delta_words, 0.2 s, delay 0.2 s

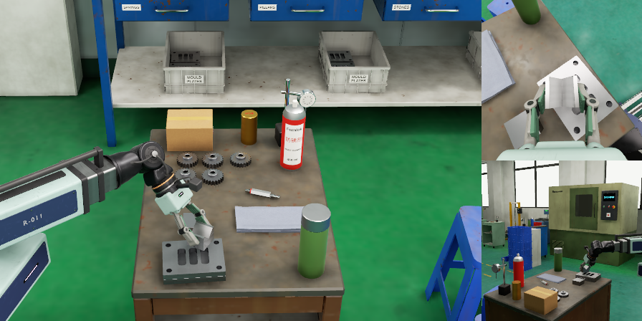R -84 1181 1349, 56 78 -30, -47 0 -88, 50. Base. Camera 1263, 1 58 81, 100 -1 0

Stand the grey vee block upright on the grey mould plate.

R left 1 down 13 away 1 tipaway 0 close 10 B500500500
